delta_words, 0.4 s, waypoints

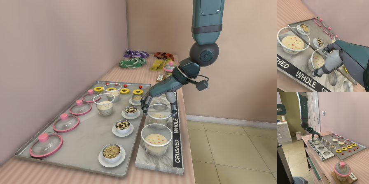R 68 304 424, 0 100 0, -98 0 19, 81, tips 15 0 125, 21 97 126, 4 96 126. Base. Camera 375, -1 46 89, 100 2 0

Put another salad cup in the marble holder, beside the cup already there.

R right 0 tipaway 0 open 5t500497500i500502500m500503500 B500500500
